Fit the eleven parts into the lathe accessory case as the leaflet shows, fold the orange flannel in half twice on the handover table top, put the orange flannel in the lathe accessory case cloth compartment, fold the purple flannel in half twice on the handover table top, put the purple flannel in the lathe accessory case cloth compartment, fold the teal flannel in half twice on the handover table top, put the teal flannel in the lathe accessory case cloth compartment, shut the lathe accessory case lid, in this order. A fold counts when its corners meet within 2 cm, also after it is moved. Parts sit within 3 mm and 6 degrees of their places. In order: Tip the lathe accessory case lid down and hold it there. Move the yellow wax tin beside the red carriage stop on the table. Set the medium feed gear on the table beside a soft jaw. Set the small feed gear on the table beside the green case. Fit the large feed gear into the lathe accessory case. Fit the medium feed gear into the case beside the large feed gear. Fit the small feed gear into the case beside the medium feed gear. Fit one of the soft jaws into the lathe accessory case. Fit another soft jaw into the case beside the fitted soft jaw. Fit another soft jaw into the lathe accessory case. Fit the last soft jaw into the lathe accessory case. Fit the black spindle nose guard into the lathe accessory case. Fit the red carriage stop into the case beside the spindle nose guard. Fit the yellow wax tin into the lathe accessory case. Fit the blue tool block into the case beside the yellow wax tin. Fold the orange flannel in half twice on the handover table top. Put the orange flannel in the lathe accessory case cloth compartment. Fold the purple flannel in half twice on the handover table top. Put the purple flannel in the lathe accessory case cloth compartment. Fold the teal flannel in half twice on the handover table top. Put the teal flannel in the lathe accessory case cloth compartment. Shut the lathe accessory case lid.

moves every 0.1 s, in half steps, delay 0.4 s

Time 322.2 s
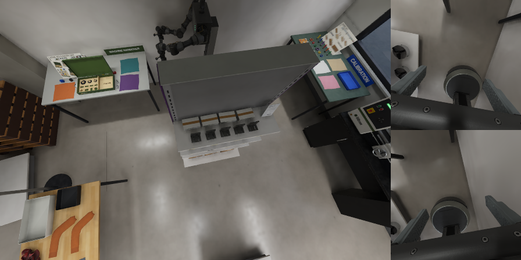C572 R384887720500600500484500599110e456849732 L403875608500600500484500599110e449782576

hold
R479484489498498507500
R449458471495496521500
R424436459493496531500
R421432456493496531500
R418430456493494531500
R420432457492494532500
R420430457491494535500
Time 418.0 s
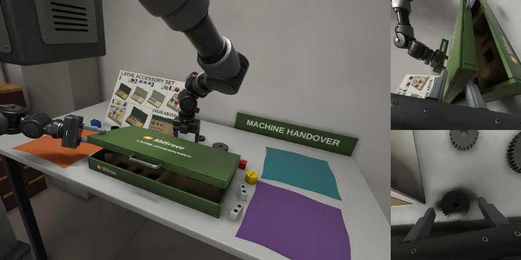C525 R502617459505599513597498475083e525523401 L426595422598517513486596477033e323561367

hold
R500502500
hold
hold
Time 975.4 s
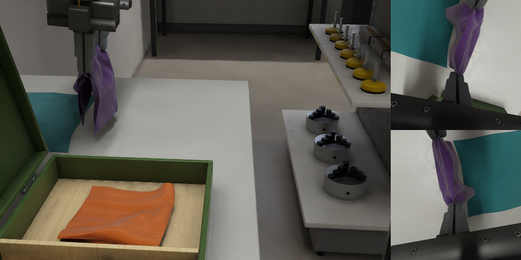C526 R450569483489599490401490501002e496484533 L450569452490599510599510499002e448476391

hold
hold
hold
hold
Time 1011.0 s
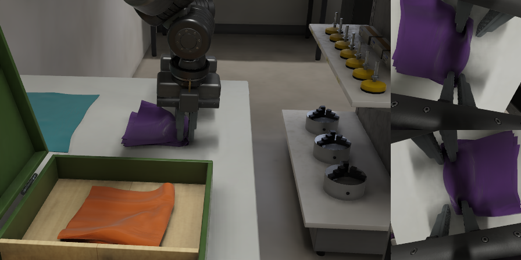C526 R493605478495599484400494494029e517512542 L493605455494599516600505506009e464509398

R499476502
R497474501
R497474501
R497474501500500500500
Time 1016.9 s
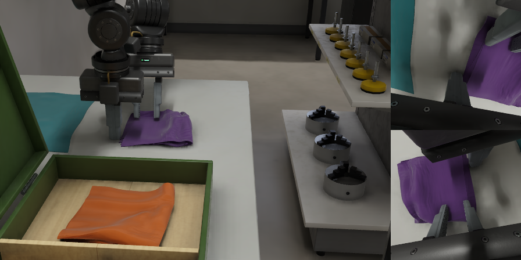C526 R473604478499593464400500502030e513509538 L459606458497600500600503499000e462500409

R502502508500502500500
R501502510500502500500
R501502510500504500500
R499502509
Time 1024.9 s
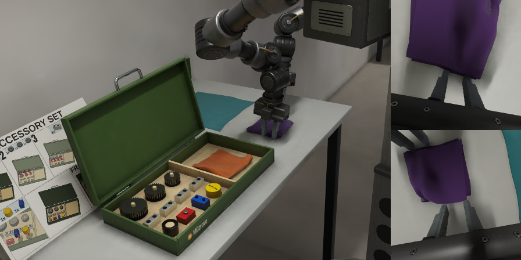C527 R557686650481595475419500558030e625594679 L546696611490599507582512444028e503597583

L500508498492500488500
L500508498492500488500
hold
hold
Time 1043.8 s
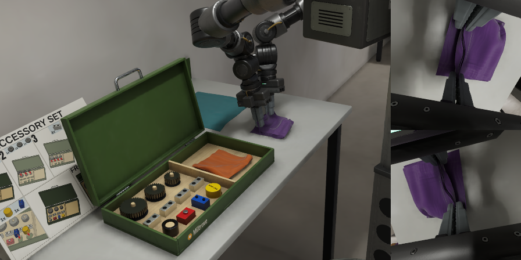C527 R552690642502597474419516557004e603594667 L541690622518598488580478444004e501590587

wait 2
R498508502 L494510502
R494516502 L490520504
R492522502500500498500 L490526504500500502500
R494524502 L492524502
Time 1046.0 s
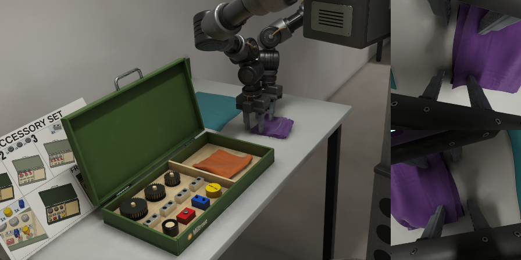C527 R546696645490598483418501557044e606597666 L535697625501600499582498443044e503592587

R500482502 L500484500
R500476504 L502478500
R502474506 L504476500
R508470514 L510478496502498500500
R512466522 L518480494
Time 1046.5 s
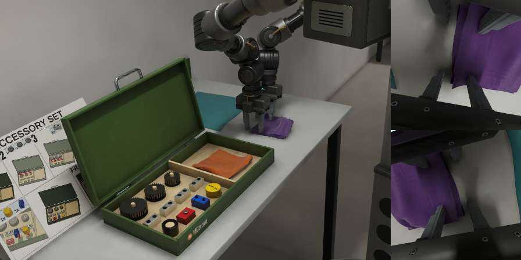C527 R547696645490598483418501557044e606597667 L535697625501600499582498443044e503592587

R514466528498500500500 L524482492502498502500e502490508
R514470530 L528482492500498504500
R512476532498500502500 L536488490500496504500
R510482532 L544494488502494502500
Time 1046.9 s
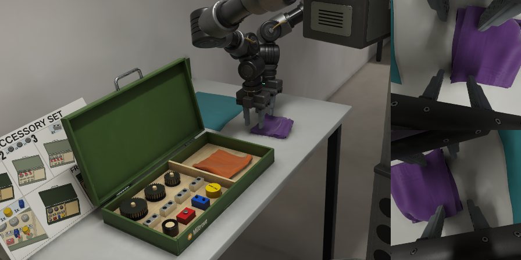C527 R547690647490598483418501557044e608594670 L536692625501600499582499443044e501590587

R508486532 L550496486502494502500
R506488532500502502500 L552498484502494502500
R506490532 L554498484502494502500
R508490532 L554500486502494504500
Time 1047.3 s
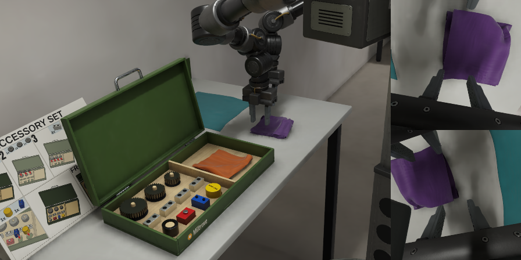C527 R550684653489598482418501557044e612590675 L541688623499600500583501445044e502589589

R508490532498500502500 L550500486502494504500
R506490532 L548502486
R506490532 L536502488500496502500
R506488532500502502500 L526506492
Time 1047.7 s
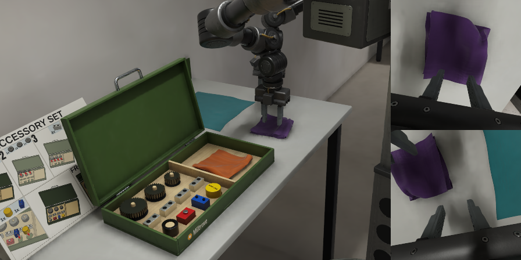C527 R551681660488598482419501558044e615588678 L552688620498600502586503449044e507592590

R506490532 L518510494500496500500
R506490530 L516508496
R504494518 L510504498500498500500
R502498508 L504502498
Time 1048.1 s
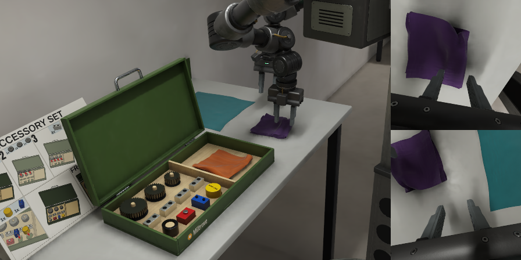C527 R552680665487597481419500558044e617586681 L561688618496600503587505451044e514595592

hold
hold
L502512498
L502524496
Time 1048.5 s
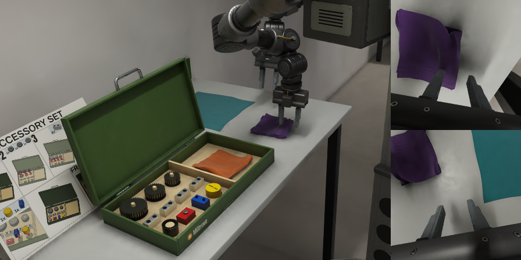C527 R554678672486597481419500559044e619584682 L564689617496600502588505453044e516597593

L502528496
L500524498
L500520500
L502516500e506502502
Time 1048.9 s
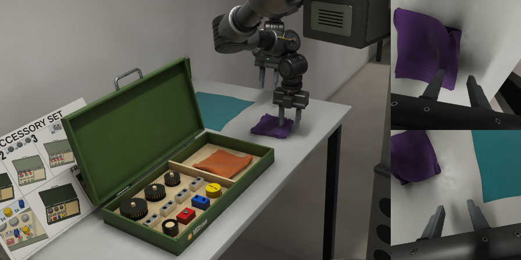C527 R554678672486597481419500559044e619584682 L565691617495600502588505453044e517597592

L502512500
L500508500500500500494
L498504500
L496504502500500500488
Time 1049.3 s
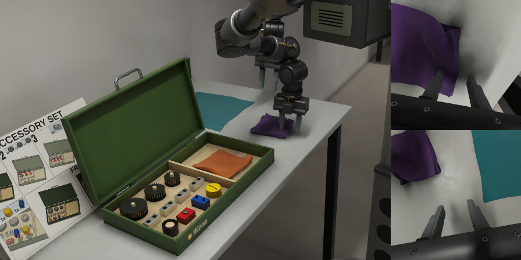C527 R554678672486597481419500559044e619584682 L565696616495600502588505453044e518600591

L494504502
R500500500498500500500 L494504502500500502493
L492504504502500502500
L492504502502500502492
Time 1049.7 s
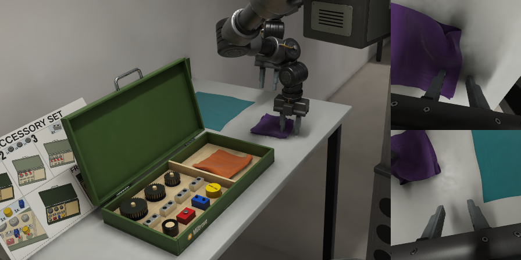C527 R554678672486597481419500559044e619584682 L565697617495600502588506453034e519600591

L490504502502500502500
L492504502500500504495
L492504502502500504500
L494504504502500504495
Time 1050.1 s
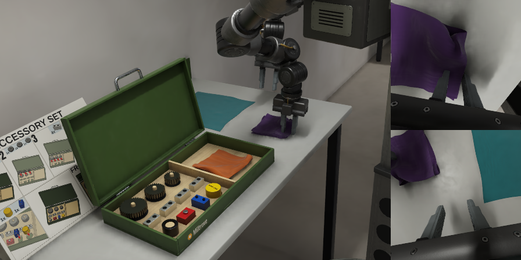C527 R554677672486597480419500559044e619584682 L564697617494600504588507454020e519600591

L492504504502500506500
L492504504502500506495
L492504502502500504495
hold
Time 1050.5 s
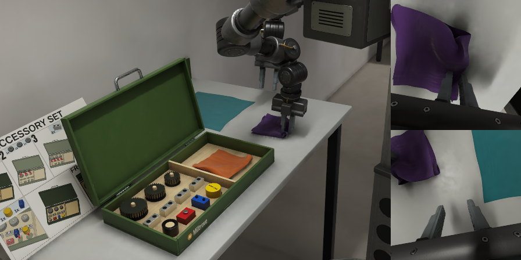C527 R554678672486597480419500559044e619584682 L563697618491600505588510454011e519600592

hold
hold
hold
hold
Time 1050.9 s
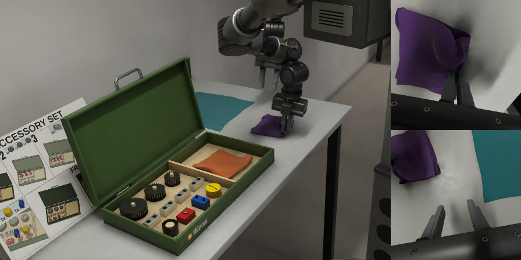C527 R554677672486597480419500559044e619584682 L562697618488599506588513453006e520599592

L494496500
L492486500
L490478502500500502490
L492474504
L490466506500500500500
L490462506
L486458508e482462516
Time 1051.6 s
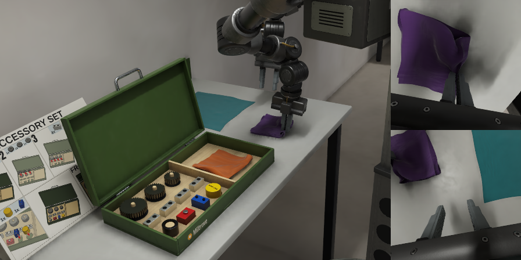C527 R554678672486597480419500559044e619584682 L561695618488599506587513453004e519599592

L484458508500500498500e482448524
L484456508498500498500e482440526
L484456508e484442524
L482454508498500498500e480446516
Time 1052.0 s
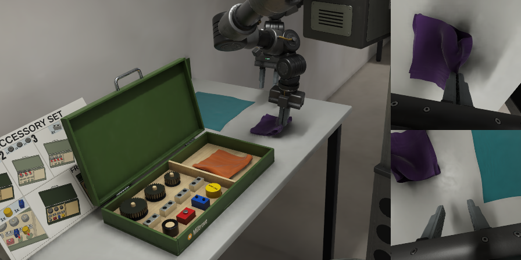C527 R554677672486597480419500559044e619584682 L559689619488599506587514454003e516595594

L480452508e476446512
L478452506498502498500e476440512
L476452506498502496500e476442508
L476452506498502496500
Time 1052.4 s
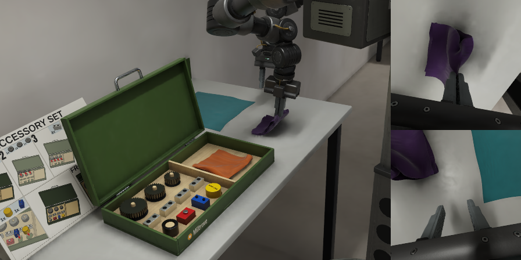C527 R554678672486597480419500559044e619584682 L556680621489599506588512453003e513584598

L478452504
L478454498498502498500
L476456494498502498500e476454496
L476456492498504498500e476440498
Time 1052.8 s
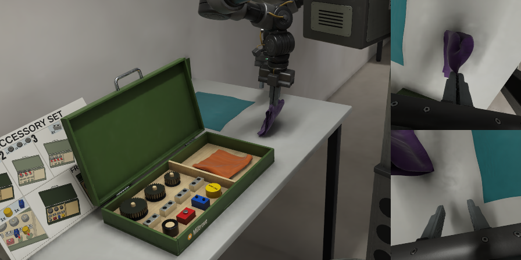C527 R554678672486597480419500559044e619584683 L552670623491599505587510453003e508573601

L476460490e476450494
L486474494e484472494
Le494490496
L500500500
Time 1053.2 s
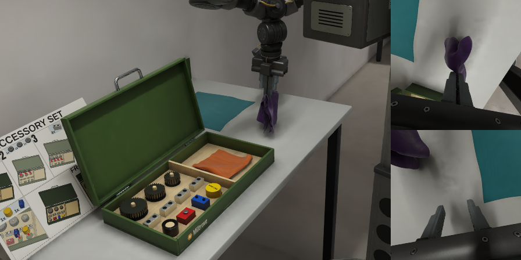C527 R554678672486597480419500559044e619584682 L547661623493600504587508451003e502564599

hold
hold
hold
L500500498500500498500
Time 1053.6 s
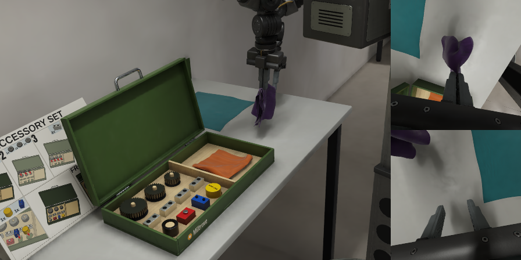C527 R554677672486597480419500559044e619584682 L544655621493600504586507450003e499557599

hold
hold
hold
hold
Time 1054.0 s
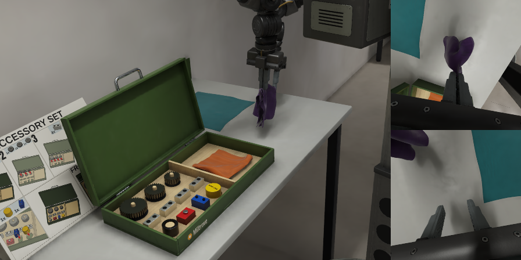C527 R554678672486597480419500559044e619584682 L544655621493600504586508450003e499557599

hold
hold
hold
hold
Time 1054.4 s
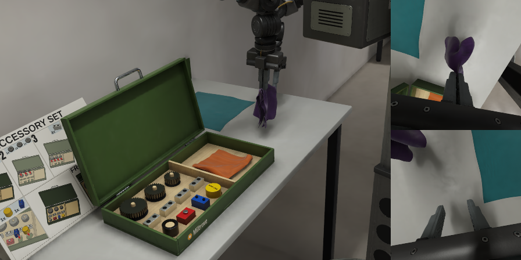C527 R554678672486597480419500559044e619584682 L544655621494600504587507450003e499557598

hold
hold
hold
hold
